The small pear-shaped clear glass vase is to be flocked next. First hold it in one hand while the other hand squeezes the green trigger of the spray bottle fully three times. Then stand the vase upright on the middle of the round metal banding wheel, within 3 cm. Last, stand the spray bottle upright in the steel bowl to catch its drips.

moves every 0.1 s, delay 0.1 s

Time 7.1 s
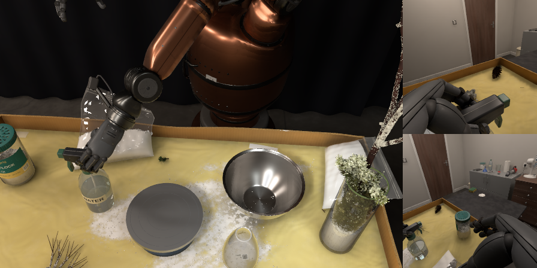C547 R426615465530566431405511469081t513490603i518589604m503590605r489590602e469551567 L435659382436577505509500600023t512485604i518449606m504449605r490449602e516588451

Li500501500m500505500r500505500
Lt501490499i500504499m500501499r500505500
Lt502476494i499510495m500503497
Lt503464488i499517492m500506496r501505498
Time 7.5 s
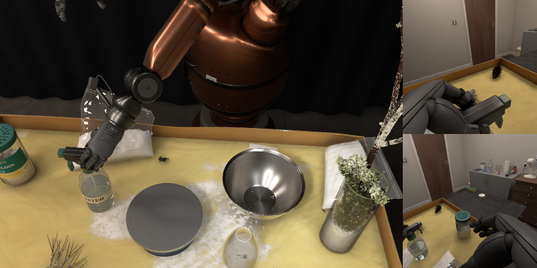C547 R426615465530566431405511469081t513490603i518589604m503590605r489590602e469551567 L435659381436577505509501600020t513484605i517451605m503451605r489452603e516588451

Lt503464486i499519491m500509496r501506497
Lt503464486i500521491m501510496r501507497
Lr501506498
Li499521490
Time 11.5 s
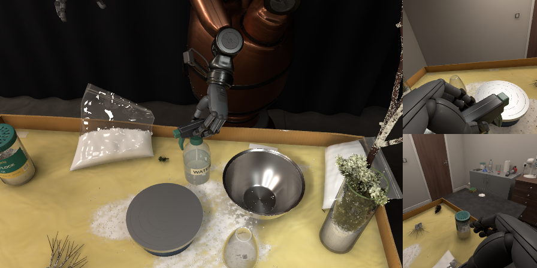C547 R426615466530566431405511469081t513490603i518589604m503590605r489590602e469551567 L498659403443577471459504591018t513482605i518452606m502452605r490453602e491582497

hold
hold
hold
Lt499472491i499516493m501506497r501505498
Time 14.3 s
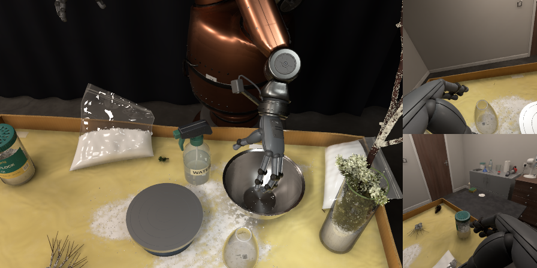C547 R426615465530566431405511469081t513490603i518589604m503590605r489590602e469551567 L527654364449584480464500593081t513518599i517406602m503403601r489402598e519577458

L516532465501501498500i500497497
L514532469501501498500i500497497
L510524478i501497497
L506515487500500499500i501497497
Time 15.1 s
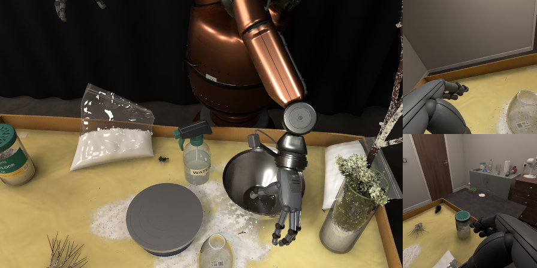C547 R426615465530566431405511469081t513490603i518589604m503590605r489590602e469551567 L534669350452586482465500594081t513518599i518406602m503403601r489402598e524593444

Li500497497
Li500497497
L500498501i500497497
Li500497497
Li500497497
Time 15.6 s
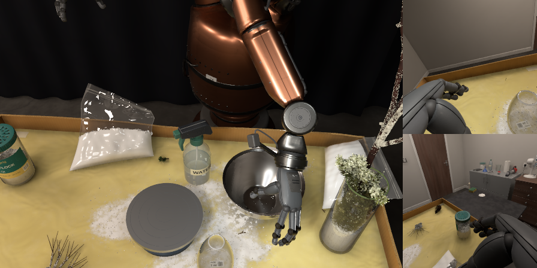C547 R426615465530566431405511469081t513490603i518589604m503590605r489590602e469551567 L534668350452586482465500594081t513518599i517406602m503403601r489402598e524593444

Li500497497
Li500497497
Li501497497
L498500499500501500500i501497497
L494500496500503501500i500497497
L487500492500507503500i500497497
L480501487499511504500i500497497
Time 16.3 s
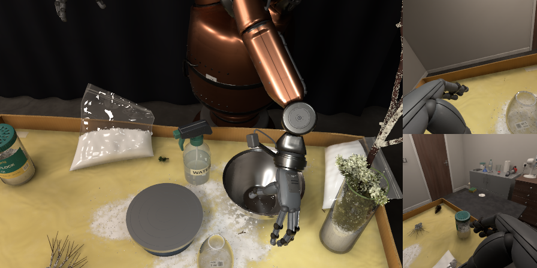C547 R426615466530566431405511469081t513490603i518589604m503590605r489590602e469551567 L532668348451585484469500595081t513518599i517406602m503403601r489402598e525594443

L476505484499512504500i500497497e506522489
L475511486499510503500i500497497
L477519490499507503500t500499501i500498498m501501501r500501501
L480526494499504502500i500498498
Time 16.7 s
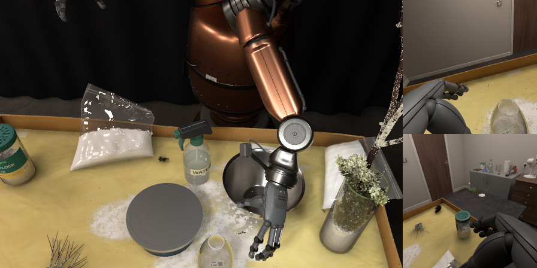C547 R426615465530566431405511469081t513490603i518589604m503590605r489590602e469551567 L521672343444583491484500599081t513518599i517406602m503402601r489402598e527604438

L483531497i501498498
L485531498i501497498
L486530498i500497498
L488527498i500497498
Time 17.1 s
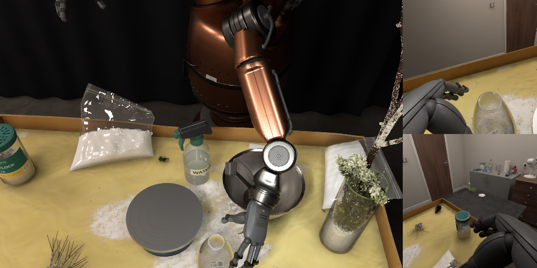C547 R426615465530566431405511469081t513490603i518589604m503590605r489590602e469551567 L514685341443582492486500599081t513517600i518407603m504403602r489403598e527615436

L490523499i500497498
L492518499i500497498
L494512500i500496498
L496507500
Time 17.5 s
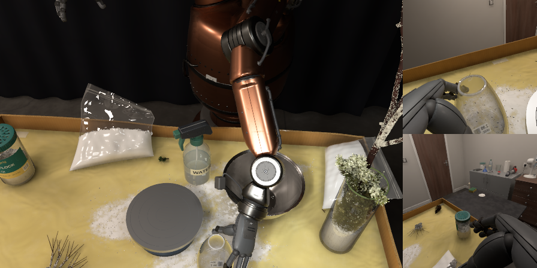C547 R426615465530566431405511469081t513490603i518589604m503590605r489590602e469551567 L509694340443582492486500599081t513517600i517407603m504403602r489403598e527621436

L498503500
Li500497498
hold
Lt500496502i500508502m500507503r500507504
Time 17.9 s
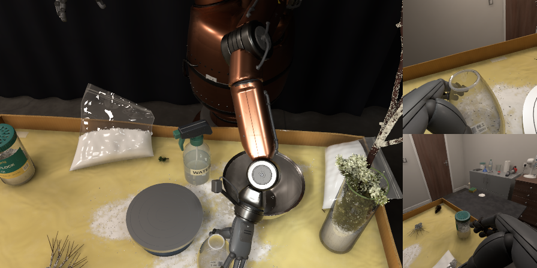C547 R426615465530566431405511469081t513490603i518589604m503590605r489590602e469551567 L509696340443582492486500599081t513517600i517406602m504403602r489403598e527622436

Lt500488505i500516503m500513504r500513504
Lm500512503r500513503
Lt500490503i501510500m500511501r500511501
Lt500504498i500495499m500512500r500512500
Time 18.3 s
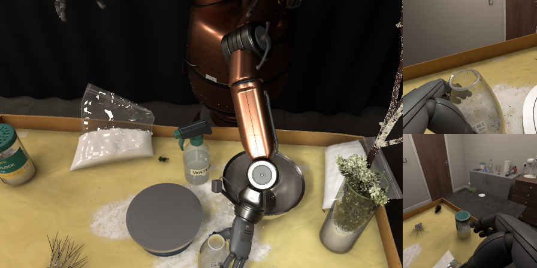C547 R426615465530566431405511469081t513490603i518589604m503590605r489590602e469551567 L509696340443582492486500599079t512509603i517420605m504415605r490416602e527622436

Lm500512500r500512500
Lt500497501i500505501m499500500r500504500
Lt500478504i500515501m500498500
Lt501464504i500521500m499500500r500497500
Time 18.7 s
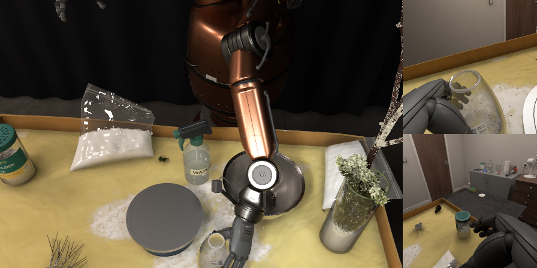C547 R426615465530566431405511469081t513490603i518589604m503590605r489590602e469551567 L509696340443582492486500599078t513512602i517420606m503421605r489425602e527622436

Lt501467502i500518499m500506500r500505500
Lt501468502i499524498m500513499
Li499525498m500514499
Lr501507500
hold
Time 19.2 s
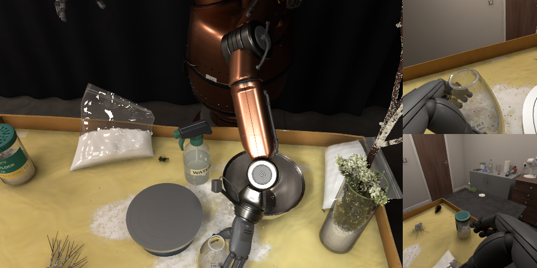C547 R426615466530566431405511469081t513490603i518589604m503590605r489590602e469551567 L509696340443582492486500599072t513505605i518421605m503420605r489423602e527622436

hold
R505504496498500500500t500504501i500498501m500499500r500498500 L501497500
R512510492496499499500t500511503i500494502m500496501 L500493500
R521520485493499498500t500505501i500497501m500498500 L499482500e495488503
R529528480491498498500t500498500i500501500 L499471501e493481504
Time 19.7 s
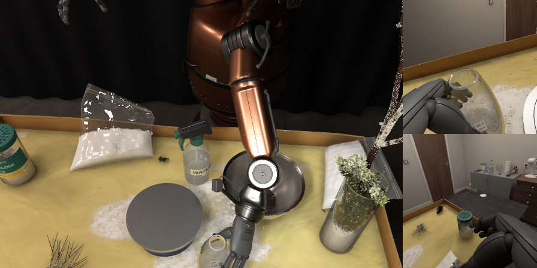C547 R430618463531563429406510468079t513495605i518586605m503588606r490588602e467553565 L509694340443582492486500599072t513505605i517421605m503420605r489423602e526620436

R534532477489498498500 L496462504e491472507
R536533475488498498500 L491459509e488466511
R536533474488498498500 L482459517500502500500t499468501m501512499e483463517
R536534474488498497500t500499500 L476462524
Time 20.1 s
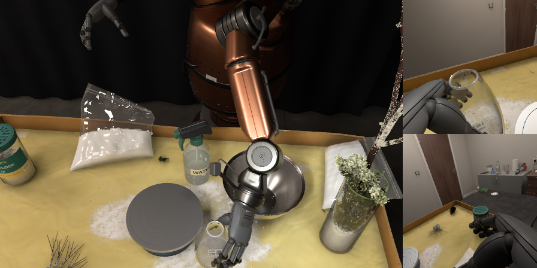C547 R443630453535552422407508464081t513492604i518587605m503587605r490588602e460558558 L507680342443582492486500599072t513505605i517421605m503420605r489423602e523610439

R536535475487498497500 L471466528501502500500
R536534475487499498500 L468470531501503500500
R537533474488499498500 L466474533500503500500
R537533473488499498500 L465478534500503500500e481475530
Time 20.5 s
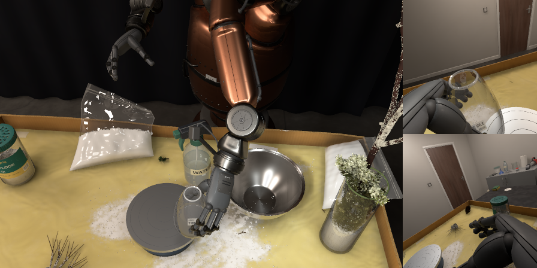C547 R460647440539533414408504460081t513491604i518588605m503587605r490588602e453576534 L493664355443582495490500600071t512504605i518421605m504419605r489423602e513591452

R537534474488499498500 L464483535500503500500
R536534474488499498500 L462488536500503500500
R535533474488499498500 L462493537500503500500
R533530477489499498500 L463499536500503500500
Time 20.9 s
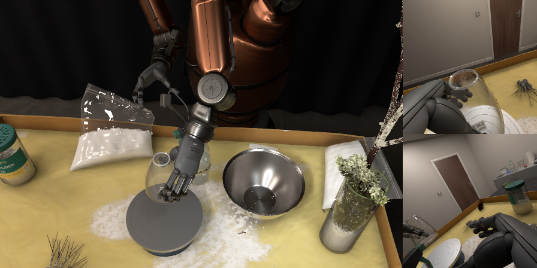C547 R476661429542516411409500458081t513491604i518588605m503587605r490588602e456598516 L477658371442582497494500600071t512504605i518421605m504419605r489423602e506583465

R525523483492500499500 L464505535501503500500e482498525
R515514490495500499500 L468510532501503499500
R507506495497500499500 L477510523500502499500
R503502499 L486508515500502500500
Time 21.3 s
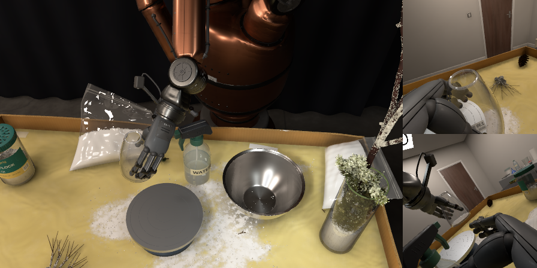C547 R486669422543506410410497457081t513491604i518588605m503587605r489588602e460611509 L462661385443582500498499600071t512504605i518421605m504419605r489423602e499583475

L494504506
L498501502
hold
hold
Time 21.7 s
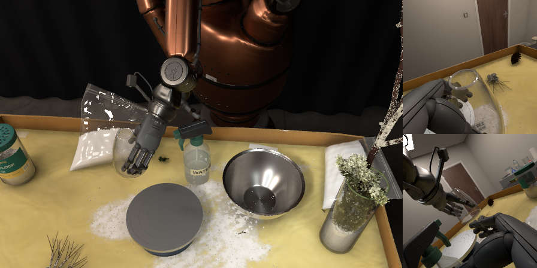C547 R486669422542505410410497457081t513491604i518588605m503587605r489588602e460611509 L460662387443582500500499600071t512504605i518421605m504419605r489423602e498584475

hold
R501500496t500501500i500498500r500499500 Lt500470501i499525498m501513499
R503500490500499500500t500506501i500496501m500498500
R507500482500497500500t500501500i500499500m500499500
R510500475500497501500
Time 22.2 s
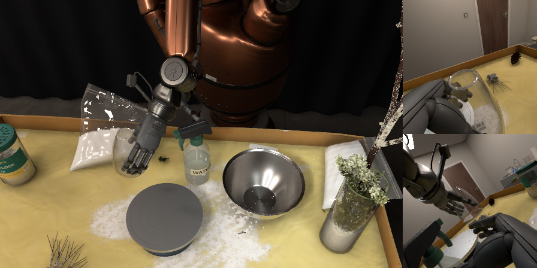C547 R488669417544505410410497456078t513495605i518585605m503586605r490587602e462612508 L460662387443582500500499600071t512504605i517422605m504420605r489423602e498584475

R511500473500497501500i500501500e516506490
R511499475500498500500
R510498481500499500500
R508497486
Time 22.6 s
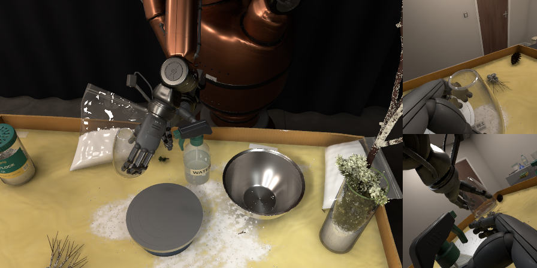C547 R492669407547505412412496453081t513493604i518586605m503586605r490587602e468615504 L460662387443582500500499600071t512505605i517422605m504420605r489423602e498584475

R505497491
R503497496
R501498499
hold
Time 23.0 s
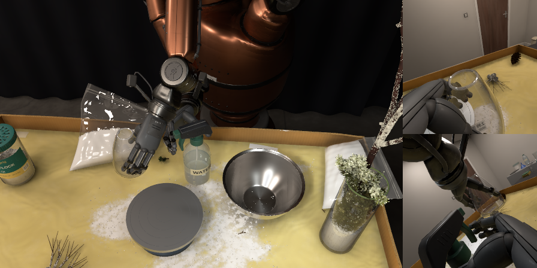C547 R494668404547505412412496453081t513493604i518586605m503586605r490587602e470615503 L460662387443582500500499600071t512505605i517422605m504420605r489423602e498584475

hold
Rt500507501i500494500m500494500r500494500
Rt500514500i500488500m500488500r500488500
Rt500513500i500489500m500488500r500488500
Rt500510500i500490500m500488500r500488500
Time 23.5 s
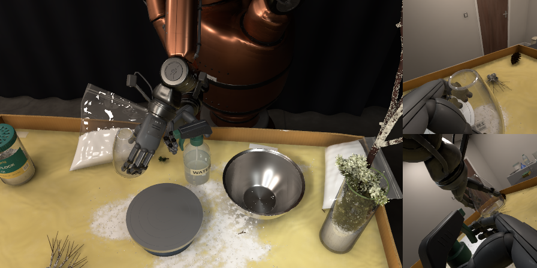C547 R494668404547505412412496453063t513502605i518577606m503578605r490579602e470615503 L460662387443582500500499600071t512505605i517422605m504420605r489423602e498584475

Rt500498500i500502500m500488500r500488500
Rt500515500i500493501m500498500r500497500
Rt502531496i499487500m500496499
Rt503543491i499479498m500493498
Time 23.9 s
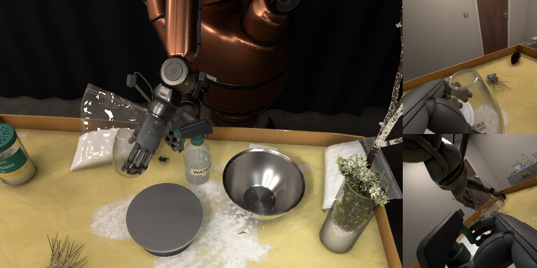C547 R494668404547505412412496453059t513503605i518575606m503574606r490568602e470615503 L460662387443582500500499600071t512505605i517422605m504420605r489423602e498584475

Rt502538491m500491498
Rt502533491i500473496m501488498r500497500
Rt501523494i500478498m501490499r500496500
Rt500508499i500492500m500497500r500499500
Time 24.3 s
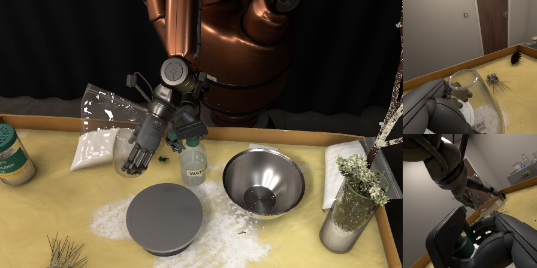C547 R494669404547506412412496453046t513514604i517575605m503570605r490569602e470615503 L460662387443582500500499600071t512505605i517422605m504420605r489423602e498584475

Rt500499500i500502500m500502500r500503500
Rt500498500i500504500m500505500r500506500
Rt501498500i499505501m500504500r500508500
Rt501488500i500508500m500508500r500512500
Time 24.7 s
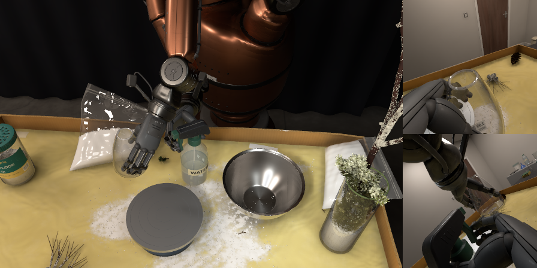C547 R493668404547505412412496453060t513506604i517580605m503578605r490572602e470615503 L460662387443582500500499600071t512505605i517422605m504420605r489423602e498584475

Rt501487500i500507499m501508500
Rt500489499m501507499
Rt499506500i501494500m500494500r500494500
Rt499512500i501490500m500488500r500489500
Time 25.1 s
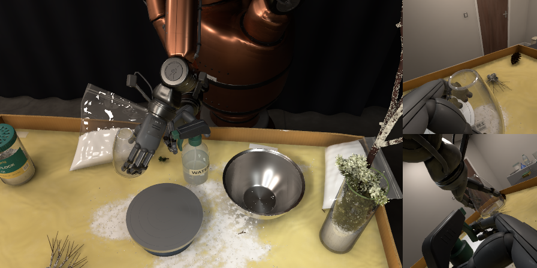C547 R494668404547505412412496453078t513495604i517585605m504585605r489582602e470615503 L460662387443582500500499600071t512505605i517422605m504420605r489423602e498584475

Rt500512500m500487500r500489500
Rt500511500i500502500m500488500r500489500 Lt500471502i499526498m500512499
Rt500505500i499498500m500499500r500500499
Rt501519499i499490501m500495500r500502500
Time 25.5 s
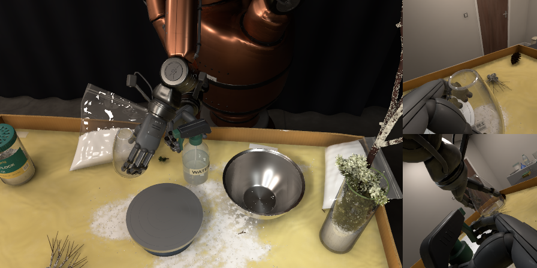C547 R494668404547505412412496453060t513505605i518580606m503575605r490569602e470615503 L460662387443582500500499600071t512505605i517422605m504420605r489423602e498584475

Rt502532495i499480500m500490499
Rt502535493i500480499m500488498
Rt502534492i500477498m501486498r500498500
Rt502530490i500473496m501486497r500494500
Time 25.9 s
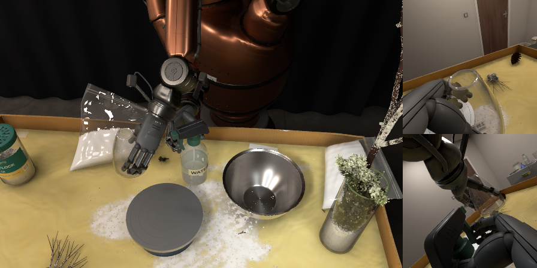C547 R494669404547506412412496453046t513515605i517576606m503571605r489572602e470615503 L460662387443582500500499600072t512505604i517422605m503420605r489423602e498584475

Rt501523494i500479498m500490498r500495500
Rt500508499i500494501m500497500r500501500
Rt501500500i500503500m500503500r500506500
Rt500498500i500505500m500505500r500508500
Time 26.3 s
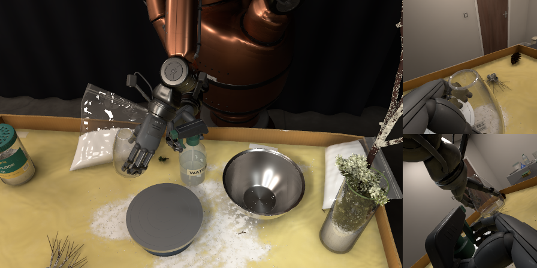C547 R494668404547505412412496453048t513513605i517576606m503571605r489569602e470615503 L460662387443582500500499600072t512505604i517422605m503420605r489423602e498584475

Rt501498500i500505500m500504500r500508500
Rt500487500i500510499m500508500r500511500
Rt500486499i500509498m501508500r500507500
Rt500488499i500505499m501507500
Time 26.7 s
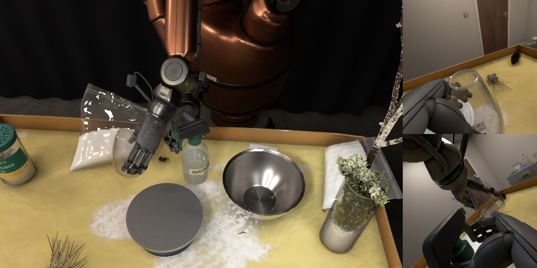C547 R494668404547505412412496453069t513501605i517586605m503581605r489580603e470615503 L460662387443582500500499600072t512505604i517422605m503420605r489423602e498584475

Rt500504500i500494501m501494500r500495499
Rt500513500i500488501m500488500r500489500
Ri500488500r500489500
Rt500510500i500490500m500496500r500488500
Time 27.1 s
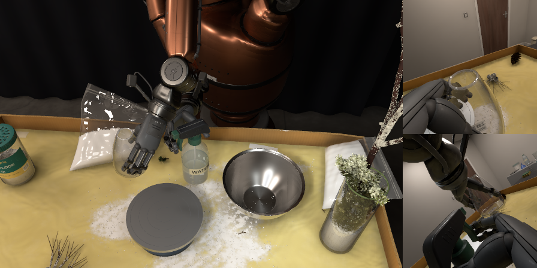C547 R494668404547505412412496453062t513503605i517579606m504577605r489575602e470615503 L460662387443582500500499600072t512505604i517422605m503420605r489423602e498584475

Rt500504500i501500500r500500499
Rt501519499i500493501m500494499r500503500
Rt502532495i500484501m500490499
Rt502535493i499480500m500488499
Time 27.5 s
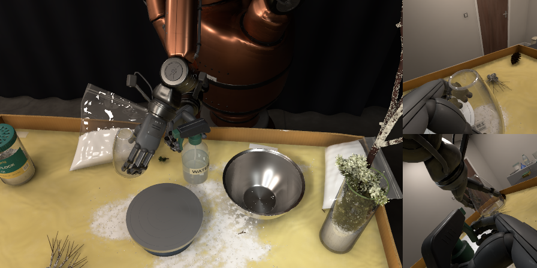C547 R494668404547506412412496453056t513508605i518578606m503576605r489572602e470615503 L460662387443582500500499600072t512505604i517422605m503420605r489423602e498584475

Rt502533491i499477498m500485498r500499500
Rt501530490i500473496m500485497r500494500
Rt501522494i500480498m500489498r500495500
Rt500508499i500494501m501498500r500499500
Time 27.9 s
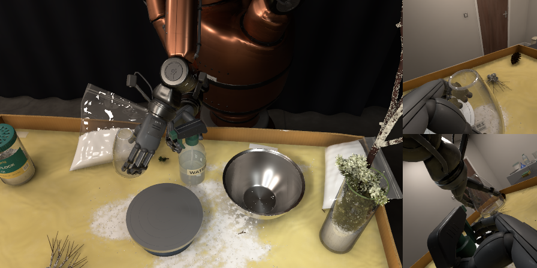C547 R494669404547505412412496453044t513515604i517574606m503569605r489570602e470615503 L460662387443582500500499600072t512505604i517422605m503420605r489423602e498584475

Rt501501500i500504500m500504500r500505500
Rt501499500i500506500m500506500r500508500
Rt501498500i500502501m500504500r500509500
Rt500482499i500506500m501513500r500517500
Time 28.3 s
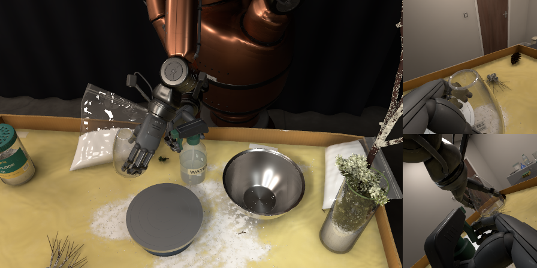C547 R493668404547505412412496453058t513508605i517581606m503578605r489574602e470615503 L460662387443582500500499600072t512505604i517422605m503420605r489423602e498584475

Rt500478497i500507499m501514499r500514500
Ri501509497 Lt500471502i500526498
Rt500493499i501505499m500503500r500502499
Rt500500501i500502499m500498500
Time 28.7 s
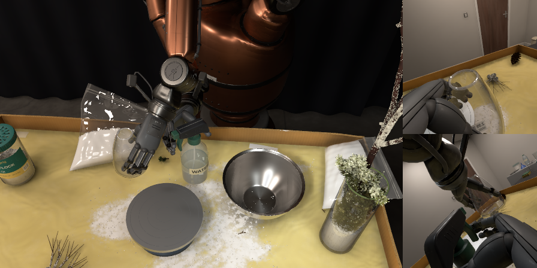C547 R494668404547505412412496453081t513488602i517588605m504591604r489589603e470615503 L460662387443582500500499600072t512505604i518422605m504420605r489423602e498584475

Rm500497501
Ri500499500
hold
R498502500
